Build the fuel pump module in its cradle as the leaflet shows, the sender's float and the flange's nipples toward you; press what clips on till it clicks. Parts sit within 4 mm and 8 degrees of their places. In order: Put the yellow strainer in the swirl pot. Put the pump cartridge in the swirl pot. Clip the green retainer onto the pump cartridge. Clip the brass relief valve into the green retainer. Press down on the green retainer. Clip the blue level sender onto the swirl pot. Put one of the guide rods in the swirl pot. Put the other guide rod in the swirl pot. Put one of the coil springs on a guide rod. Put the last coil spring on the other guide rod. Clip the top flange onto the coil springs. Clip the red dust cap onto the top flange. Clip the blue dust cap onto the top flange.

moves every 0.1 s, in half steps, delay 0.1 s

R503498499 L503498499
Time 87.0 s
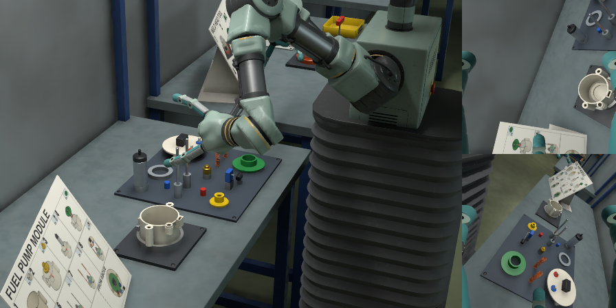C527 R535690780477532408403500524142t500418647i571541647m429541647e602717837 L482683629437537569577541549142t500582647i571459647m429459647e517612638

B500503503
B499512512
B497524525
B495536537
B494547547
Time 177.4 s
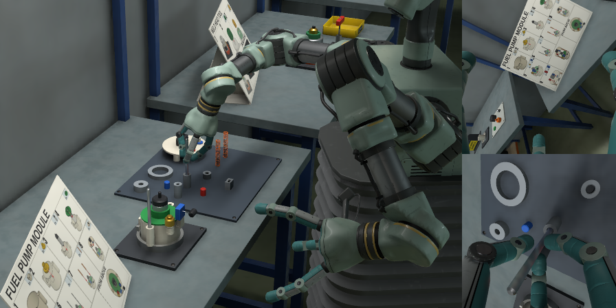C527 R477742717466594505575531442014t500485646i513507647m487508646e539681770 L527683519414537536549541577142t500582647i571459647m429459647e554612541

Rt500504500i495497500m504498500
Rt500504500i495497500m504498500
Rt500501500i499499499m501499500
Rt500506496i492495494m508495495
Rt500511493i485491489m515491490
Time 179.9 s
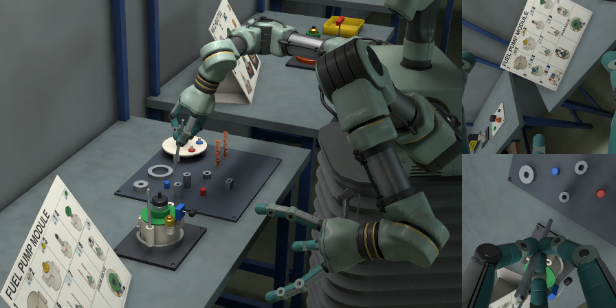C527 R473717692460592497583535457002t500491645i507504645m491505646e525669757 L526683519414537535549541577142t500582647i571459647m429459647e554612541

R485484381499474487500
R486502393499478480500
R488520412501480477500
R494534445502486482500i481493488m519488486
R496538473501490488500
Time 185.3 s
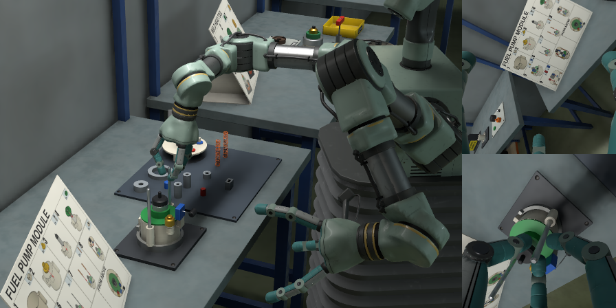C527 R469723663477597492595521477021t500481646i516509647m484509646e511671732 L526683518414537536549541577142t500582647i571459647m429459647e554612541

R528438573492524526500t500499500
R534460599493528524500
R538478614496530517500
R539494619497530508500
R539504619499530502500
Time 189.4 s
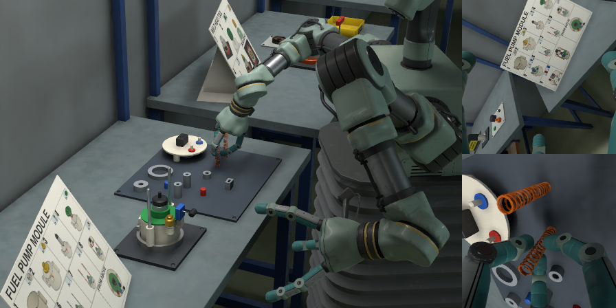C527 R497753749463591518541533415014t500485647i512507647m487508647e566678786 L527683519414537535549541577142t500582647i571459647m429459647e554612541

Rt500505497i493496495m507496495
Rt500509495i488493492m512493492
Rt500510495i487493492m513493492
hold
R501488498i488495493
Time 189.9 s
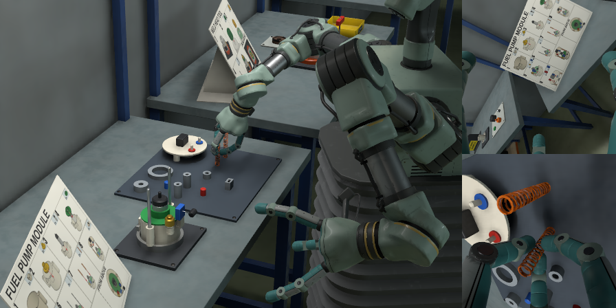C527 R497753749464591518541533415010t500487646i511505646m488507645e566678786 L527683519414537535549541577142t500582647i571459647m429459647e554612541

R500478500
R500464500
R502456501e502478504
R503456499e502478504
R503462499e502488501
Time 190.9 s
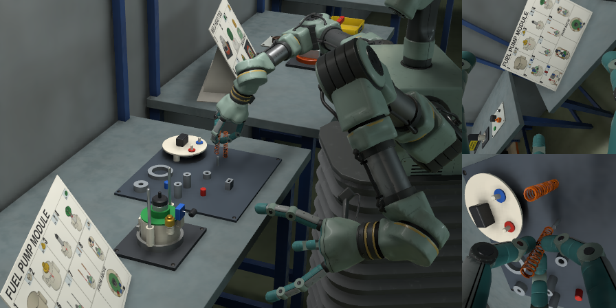C527 R497743749463591518541533415009t500487645i511505645m489507645e567674786 L526683519414537535549541577142t500582647i571459647m429459647e554612541

hold
hold
R502498497
hold
hold
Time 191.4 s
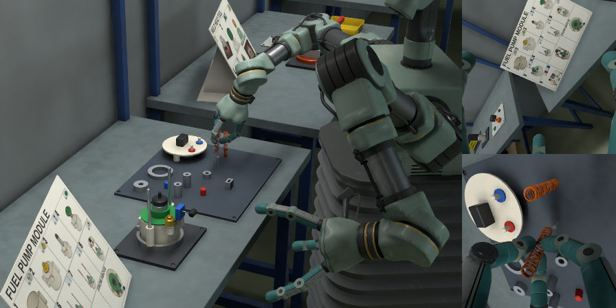C527 R497743748463591518541533415009t500487645i510506646m488507646e567674786 L527683519414537535549541577142t500582647i571459647m429459647e554612541

Rm512492493
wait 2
R497480486500498500500
R493462471499494502500
R483440447497488501500
R477428428497486501500
R472424410496482502500
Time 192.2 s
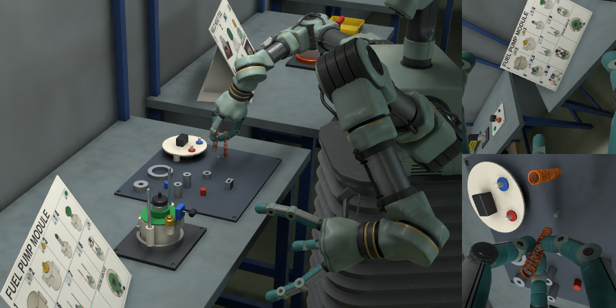C527 R495738744463591516543533416009t500487645i510506646m488507646e565674786 L527683519414537535549541577142t500582647i571459647m429459647e554612541

R470426402496482502500
R469432396494482501500e415488454
R468434395494482501500e411482446
R466438394496482502500e412480442
R467444392496480502500e413480436
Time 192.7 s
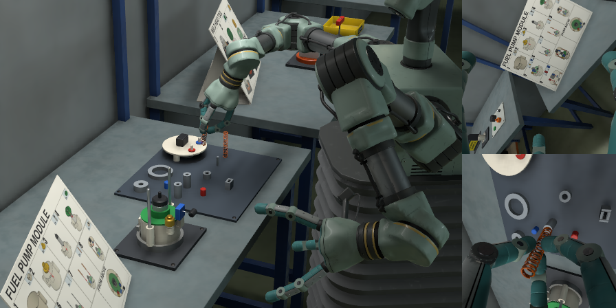C527 R488723722460591508554530421009t500487645i510506646m488507646e548672777 L526683519414537535549541577142t500582647i571459647m429459647e554612541

R467446390496480502500
R466450387494480501500
R466452387493482503500
R464456386493482503500
R464460386495482504500
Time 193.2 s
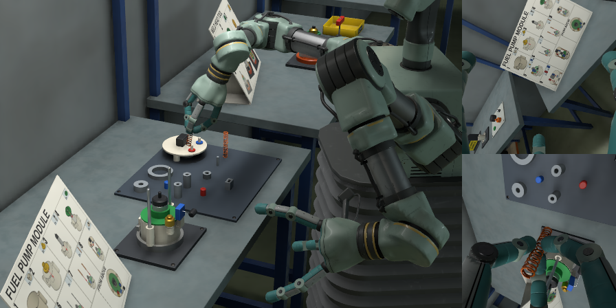C527 R479711697459591499565528429009t500487645i510506646m488507646e530667762 L526683519414537535549541577142t500582647i571459647m429459647e554612541

R464462386496482502500i488497493m513492492
R464464386496482502500
R464468386496482502500
R464470383497480505500
R464474383498480503500
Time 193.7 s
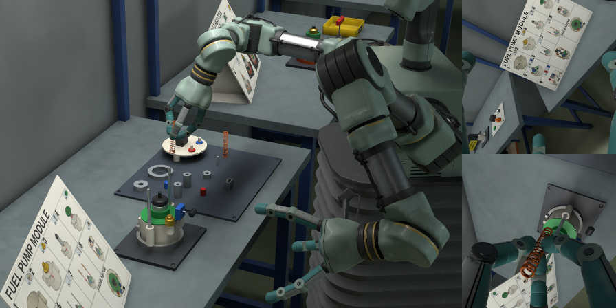C527 R470703671458590490574527438009t500487645i510506645m488507646e516664742 L526683518414537535549541577142t500582647i571459647m429459647e554612541

R462480382502482497500
R463486385507484490500
R467498392515486486500
R473510409519488484500
R482522441516492487500
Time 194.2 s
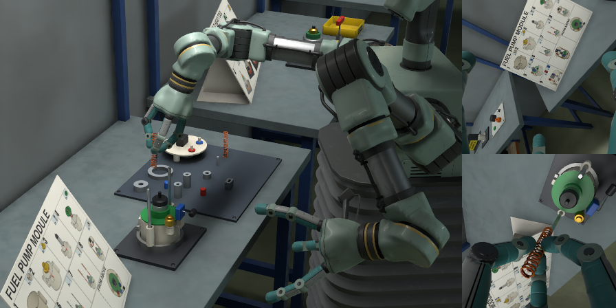C527 R461700644464593488583526450009t500487645i510506645m488507646e507659716 L526683518414537535549541577142t500582647i571459647m429459647e554612541

R490528472510496492500
R499522494
R502512501501500498500
R502500504
R502498501500500500500
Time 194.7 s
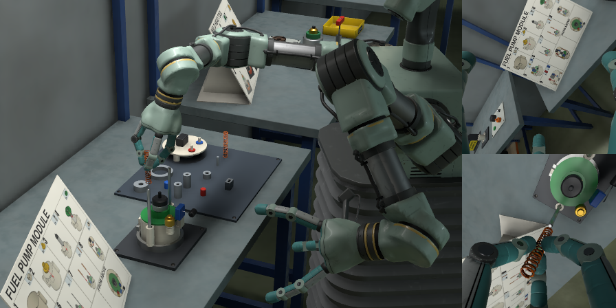C527 R459705636471596495586524455009t500487645i510506645m488507646e506658703 L527683519414537536549541577142t500582647i571459647m429459647e554612542

hold
R502498501
R502508504499500502500
R504520505499500504500
R504526505
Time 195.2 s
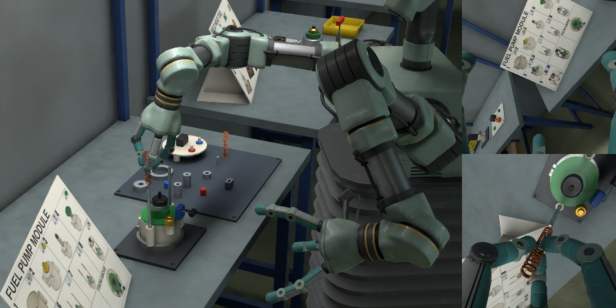C527 R459706636471596495586524455009t500487645i510506645m488507646e506659703 L527684518414537536549541577142t500582647i571459647m429459647e554612541

R503524502
R503514502
hold
Rt499508496i489497495m514493492
hold
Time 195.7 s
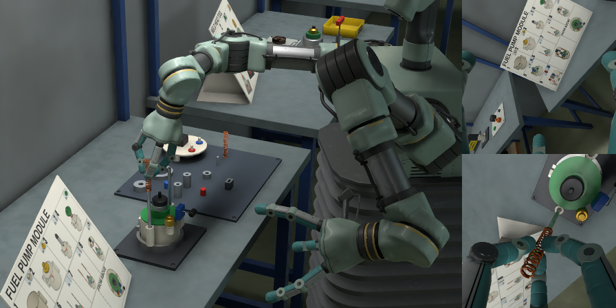C527 R459710636469595495586525455009t500487645i510506645m488507646e505662704 L526683518414537536549541577142t500582647i571459647m429459647e554612541

hold
hold
Ri488496494
R502498504
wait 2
R502514504
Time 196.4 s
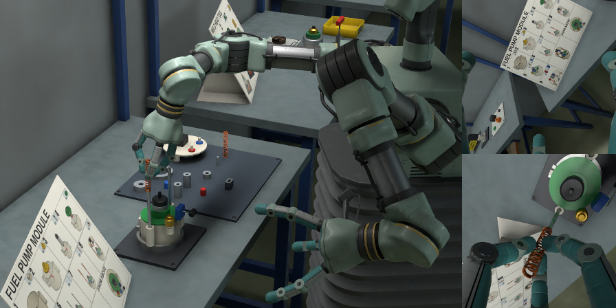C527 R459710636469595495586525455009t500488645i511506646m489508646e505662704 L527683518414537536549541577142t500582647i571459647m429459647e554612541

R502532504
R503552502
R503562502
R502566501
R503568502
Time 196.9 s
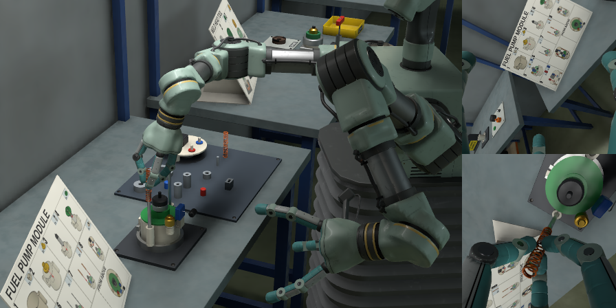C527 R459718636469595495586525455009t500488645i511506646m489508646e505667704 L527683518414537536549541577142t500582647i571459647m429459647e554612541

R503564502
R503556502
R503544502
R501532503
R501516503t499507497i487497494m513491492
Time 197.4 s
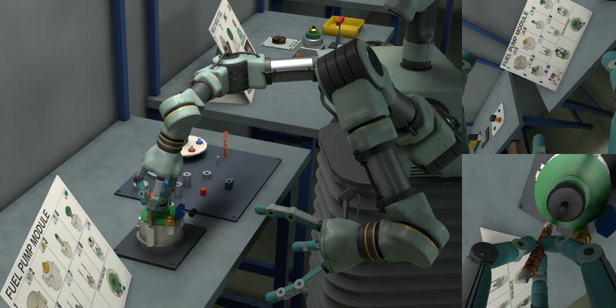C527 R459733636469595495586525455009t500488645i511506646m489508646e506676704 L527683518414537536549541577142t500582647i571459647m429459647e554612541

hold
R503498502
hold
hold
Rt500504498i494498497m507496496
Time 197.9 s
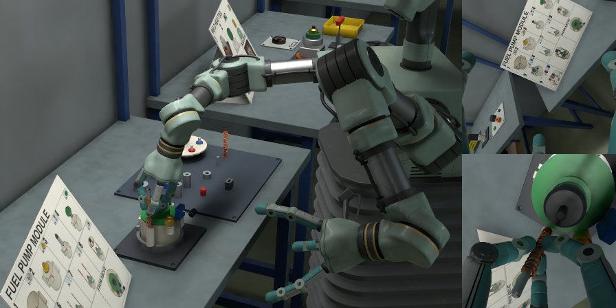C527 R459735636469595495586525455009t500487646i510506646m488507646e506678704 L527683518414537536549541577142t500582647i571459647m429459647e554612541

Rt500501500i500500501m501500500
Rt500498500i501501500m499501500
Rt500497500i502502500m498501500
Rt500496499i503502499m497502499
Rt500496500i503502500m497502500
Ri504502500m498501500
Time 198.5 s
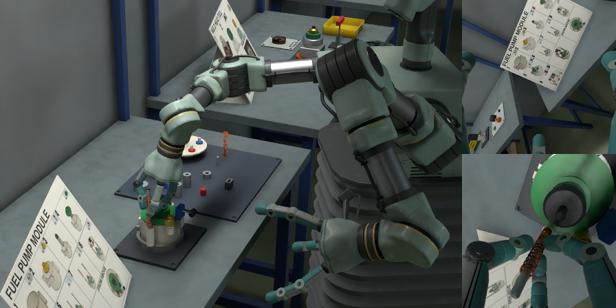C527 R459735636469595495586525455016t500484645i513508646m485509646e506678704 L527683518414537536549541577142t500582647i571459647m429459647e554612541

Rt500498501i504502501m498501501
R503486502t500498501
R503468502
R502440501
R502418501t500499500m499500500
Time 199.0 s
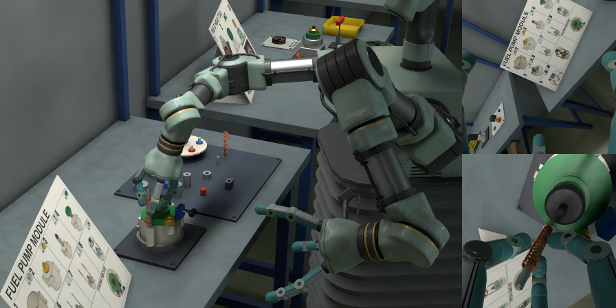C527 R459732636469595495586525455023t500480646i517510647m483510646e506677704 L526683518414537536549541577142t500582647i571459647m429459647e554612541

R505408511496502502500t500497500i503502500m497501500
R510412524487504508500
R519426554481508514500
R529444585479510517500m499501500
R538460611484512516500e528512629
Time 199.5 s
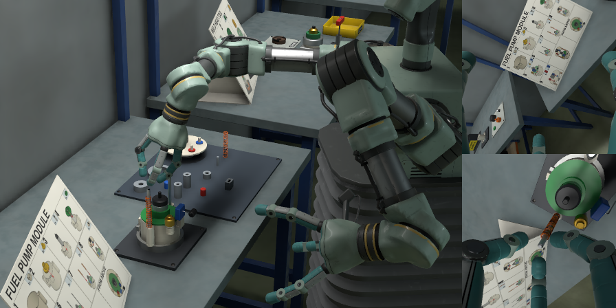C527 R461714641464592489583526451029t500477647i520512647m481511646e506668712 L527684518414537536549540577142t500582647i571459647m429459647e554612541

R544476623492514509500
R545486625498516503500
R543496624504518498500
R542502623505518496500
R543504624505518496500
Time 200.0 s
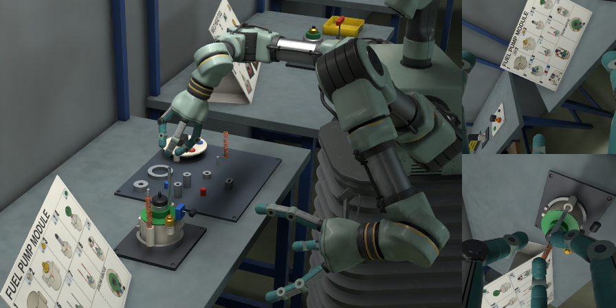C527 R470710668457590489575529440030t500477647i520512647m480511646e514668739 L527683519414537536549541577142t500582647i571459647m429459647e554612541

R544508627505516496500
R544512627505516496500
R543516624507516497500
R543518624507518497500
R543520622507518497500
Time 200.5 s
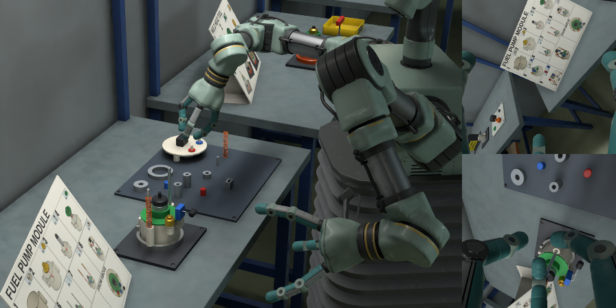C527 R480713696458591498567530432030t500477647i520512647m480511646e528668761 L527683519414537536549541577142t500582647i571459647m429459647e554612541

R542522623507518497500
R543526622507518497500
R543528622507518497500
R542532619507518497500
R542534619507518497500
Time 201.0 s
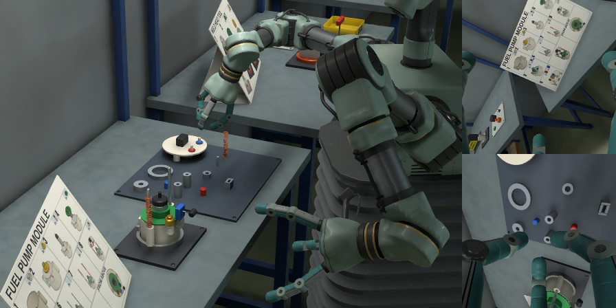C527 R489719724460591508558532425030t500477647i520512647m480511646e548670777 L527683519414537536549541577142t500582647i571459647m429459647e554612541

R540538618507518497500
R540540618507518497500
R538544614508518498500
R537548608508518498500
R533548593506514499500
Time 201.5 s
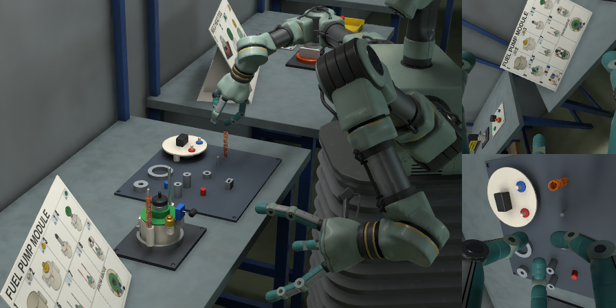C527 R498729751464591518547535419030t500477647i520512647m480511646e569670787 L527683519414537536549541577142t500582647i571459647m429459647e554612541

R526540571504512501500
R518528544
R510512521502504501500
hold
hold
